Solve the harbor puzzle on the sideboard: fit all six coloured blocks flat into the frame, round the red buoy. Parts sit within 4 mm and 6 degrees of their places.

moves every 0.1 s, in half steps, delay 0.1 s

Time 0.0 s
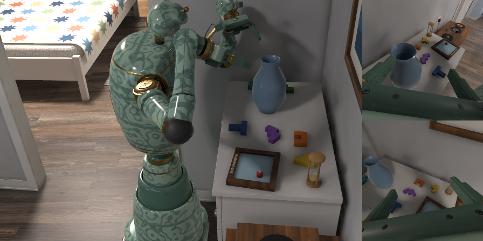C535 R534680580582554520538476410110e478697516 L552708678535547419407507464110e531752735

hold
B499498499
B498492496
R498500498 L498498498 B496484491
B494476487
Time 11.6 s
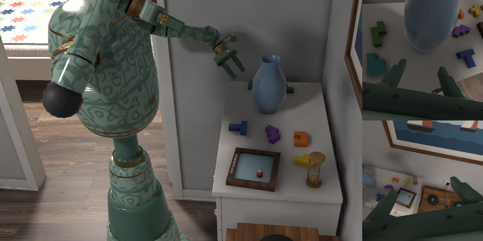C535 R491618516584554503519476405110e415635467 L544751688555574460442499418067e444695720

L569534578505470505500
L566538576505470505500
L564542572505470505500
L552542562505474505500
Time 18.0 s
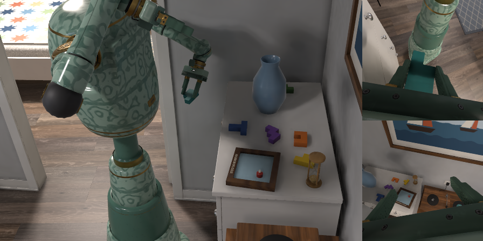C535 R491618516584554503519476405110e415635467 L482765672462579452421500562050e445688724

hold
hold
hold
B501499497
B504497489
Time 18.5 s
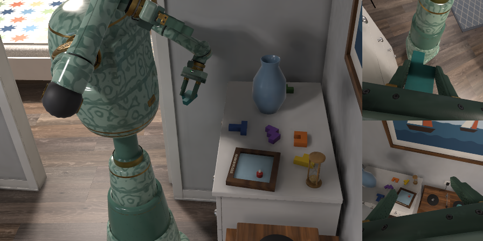C535 R490618516584554503519476405110e415635467 L481765671460579454424500565050e446688724

B508493477
B513490465
B517487455
B519483445
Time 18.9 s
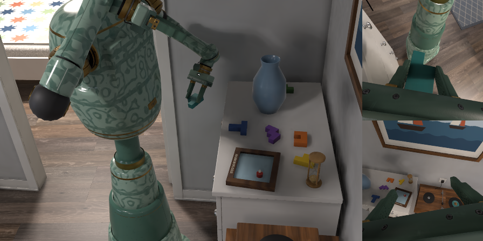C535 R486618506584554496511476404110e408635464 L489765661457579457429500571050e456688718

B522480437
B525479431
L498498498 B526478426
B527477423
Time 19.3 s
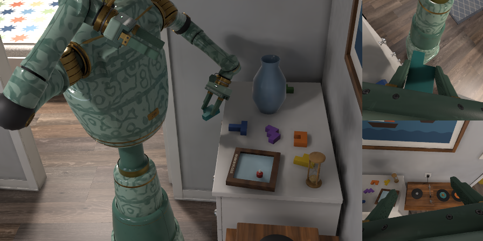C535 R471618483582554480492476403110e389635457 L505765634449579467445500583050e482688699

B527476423
B527477424
R496498501 B525478428
B523479433
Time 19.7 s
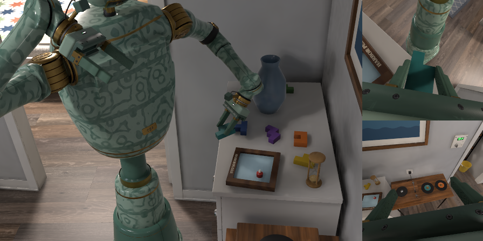C535 R450618459575554462470476408110e363635454 L517765600443579479465499594050e510688668

B521482441
B519485450
B515488460
B510492471
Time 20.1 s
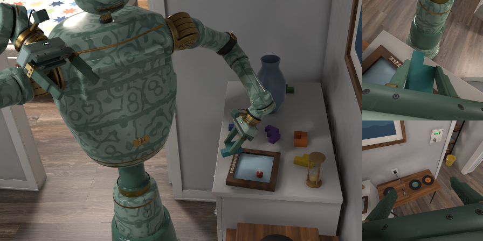C535 R430618446568554450455476414110e343635456 L520765573440579489481499598050e525688639

B506496483
L501500504498500500500
hold
hold
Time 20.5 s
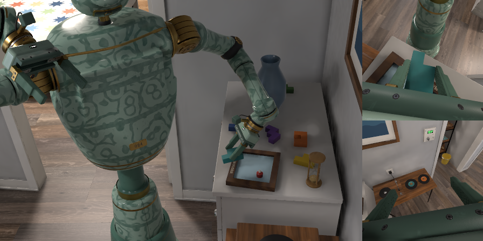C535 R425618444565554447451476416110e336635458 L521765567440579491486500599050e529688630

hold
hold
hold
hold
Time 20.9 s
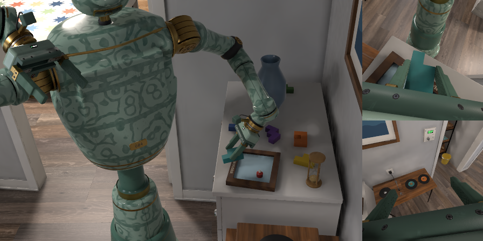C535 R425618444565554447451476416110e337635457 L521765567440579491486500599050e529688630

L502496502501506494500
L504492501502514486500
L506488501501524480500
L508484501501532474500
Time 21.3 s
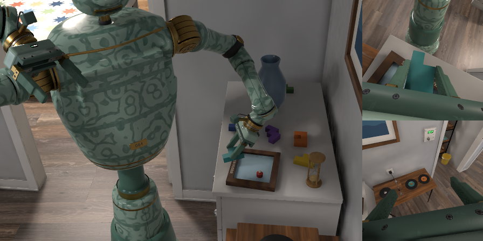C535 R425618444565554447451476416110e337635458 L521764567445583496493500600050e530687630

L510480503498542472500
L515478506496550472500e517484494
L517480508495556476500
L519484510494560483500
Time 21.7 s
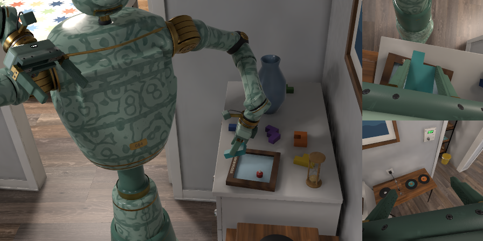C535 R425618444565554447451476416110e337635458 L524760568464593510527500596050e534683629

L522490511495562491500
L522498515499562496500e517494488
L522504515502562500500
L522506513506562503500
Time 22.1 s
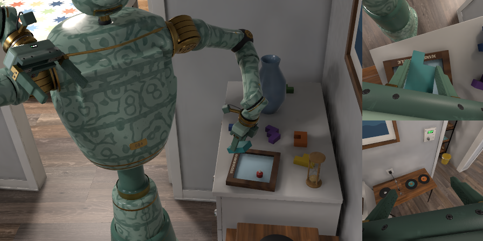C535 R425618444565554447451476416110e336635458 L529759571477595521567500574050e538680626

L520508514511560507500e522508467
L518508512515558508500e514520466
L513510510519558508500e509530462
L513512510521558505500e505536459
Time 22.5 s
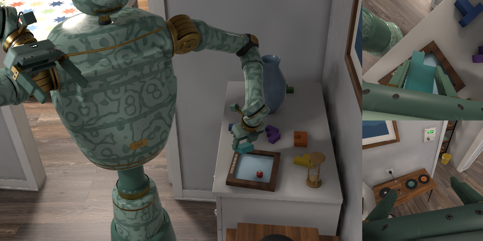C535 R425618444565554447451476416110e337635458 L533761573484591538593501536050e543682620

L511514509525556505500e500542456
L511514507529554502500e498544452
L507514505528550498500e496540454
L504512503526544497500e500530454
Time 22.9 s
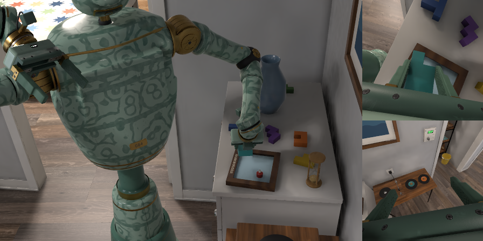C535 R425618444565554447451476416110e337635458 L536764575502581558600502495050e543691610

L502510502522534495500e507516459
L502508500516524496500e507508465
L500510500508512497500e503504479
L498514500502504500500e501504492
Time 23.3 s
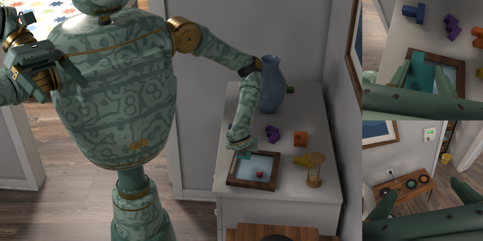C535 R425618444565554447451476416110e337635457 L536766575518572567596501472050e544695601

L498510502
hold
hold
hold
L502500500
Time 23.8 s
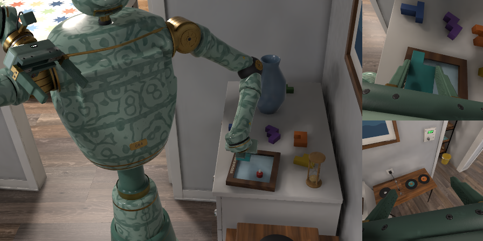C535 R425618444565554447451476416110e337635457 L536768575519572567596502472050e544696600

L506502503500500498500
L509504505500502498500
L506504503
L502506502
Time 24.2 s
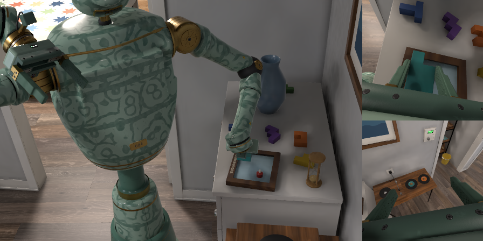C535 R425618444565554447451476416110e337635457 L537768576520572567596501471050e544696601

L500508500
L498510500
L498510500
L500510500
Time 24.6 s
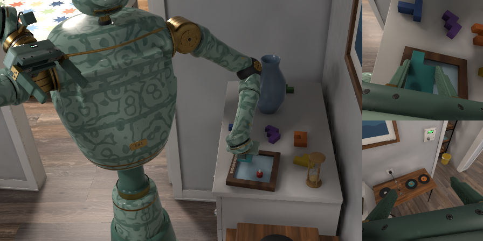C535 R425618444565554447451476416110e337635457 L537770576520572567596501471050e543697601

L500510500
L500510500
L500510500
L500512500
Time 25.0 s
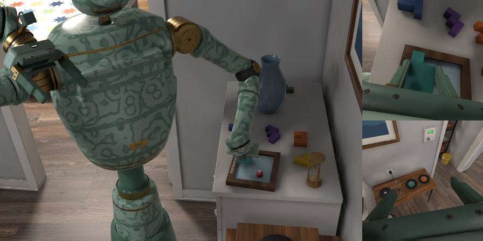C535 R425618444565554447451476416110e337635457 L537773576520572567596501471050e541698600

L498512502
L498510502
L498506502
L498504502
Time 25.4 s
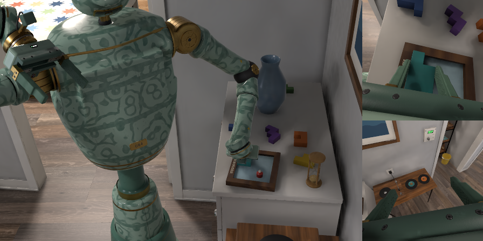C535 R425618444565554447451476416110e337635457 L537775576520572567596501471050e540700600

hold
hold
L498502500500500500510
L498502500500500500508
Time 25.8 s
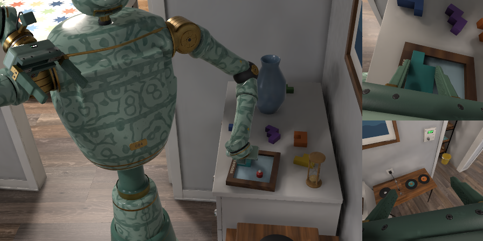C535 R425618444565554447451476416110e337635457 L537776576520571567596501471050e540700600

L500500500
hold
L500498500
L500488500
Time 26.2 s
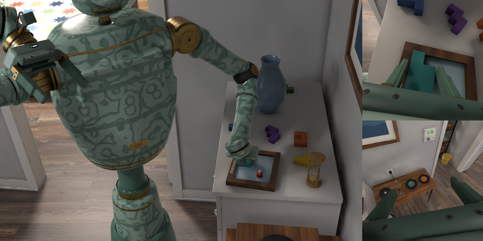C535 R425618444565554447451476416110e337635457 L537776576520571567596501471058e540700600

L500476502
L500464502
L502456502
L515452506500498500500
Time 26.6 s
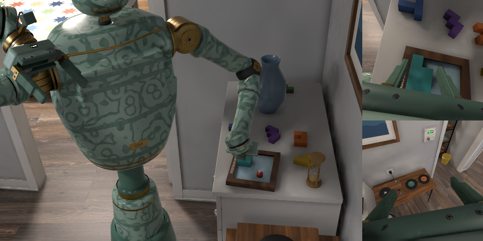C535 R425618444565554447451476416110e337635457 L537770576520572567596500471058e542697601

L534454514500498500495
L561464522498496502500e520452530
L585478531498496502496
L597488536496498501500
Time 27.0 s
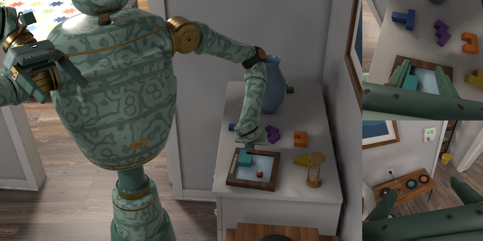C535 R425618444565554447451476416110e337635458 L547761580518573566596501473049e548688605

L597494536496498501496
L597498536496498501500
L596502538496498501496
L596506538496498501500
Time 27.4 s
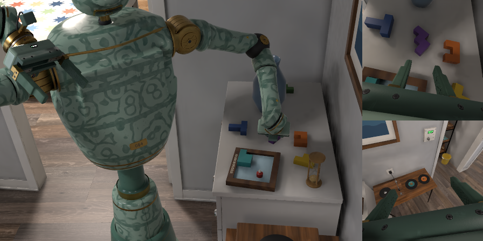C535 R425618444565554447451476416110e337635458 L568761588516574565597501475041e551678610

L594512540496498501500
L592520540496498499500
L586528539496498499500
L569534531
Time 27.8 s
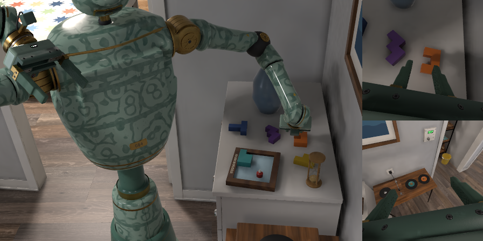C535 R425618444565554447451476416110e336635458 L589764597514576564597501477041e551676610

L549534522498498498500
L528530511
L511524505498500500500
L502514500
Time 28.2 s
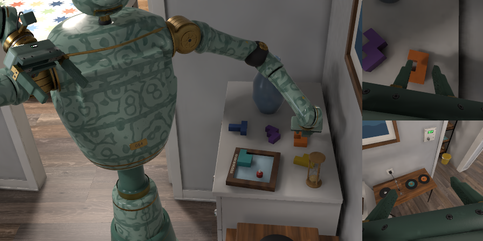C535 R425618444565554447451476416110e337635458 L598771601513577563598501479041e549684606

hold
hold
hold
L501512506
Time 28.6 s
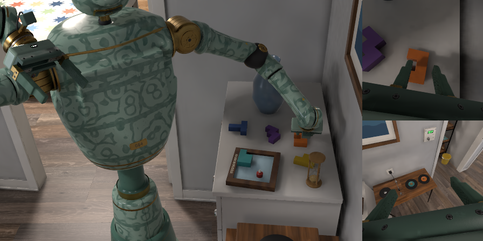C535 R425618444565554447451476416110e337635458 L598772601513577562598502478041e549685605

L501522510500502498500
L501526510
L501526508
L499520504
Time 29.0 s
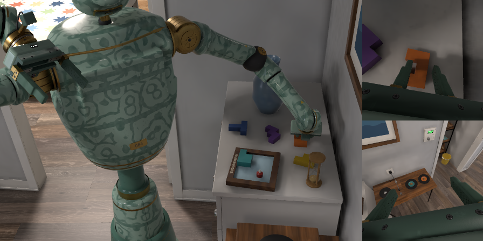C535 R425618444565554447451476416110e337635458 L598777603514577562597501478041e548688604

L500512500
L500504500
hold
hold
hold
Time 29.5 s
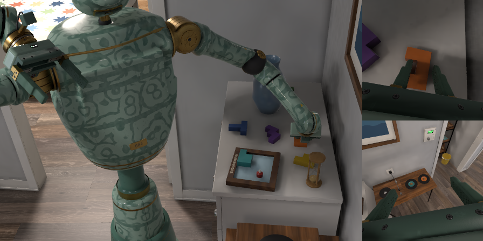C535 R425618444565554447451476416110e337635458 L598779604514577562597501477041e547690603

L500500500500500500460
hold
hold
hold
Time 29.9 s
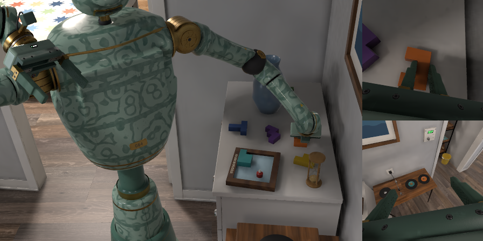C535 R425618444565554447451476416110e337635458 L598779604514577562597501477024e547690603

L498494500
L498484500
L500472502
L498460502
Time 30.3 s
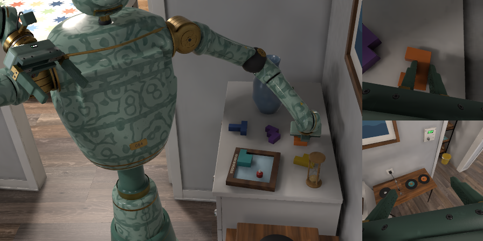C535 R425618444565554447451476416110e337635458 L598777603514577562597501477024e547689604

L494448499496490503500
L485440492490476503500
L469432480484460504500
L451426468480446503500
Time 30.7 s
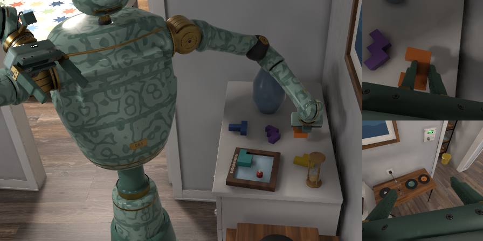C535 R425618444565554447451476416110e337635458 L596765602507580559599500489024e551679609

L440426457480438503500
L435430450482436500500
L434438444486434500500
L435444436488434500500
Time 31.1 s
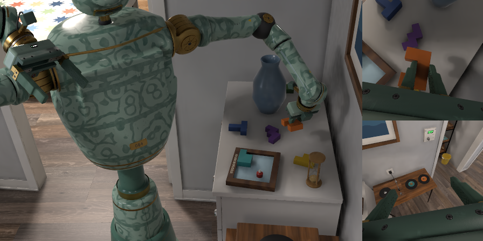C535 R425618444565554447451476416110e337635458 L584750592485588546595499532024e555660611

L437456432490434499500e510432483
L436468428492434497500e508452481
L441480421494434499500e503482492
L445490416496432499500
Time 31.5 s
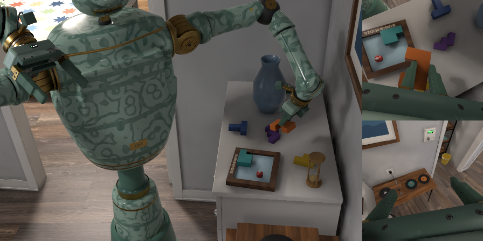C535 R425618444565554447451476416110e337635457 L570742577470591529569500572024e558645608

L449504418498434500500
L453512417498434502500
L455518419498434502500
L458524423500434502500
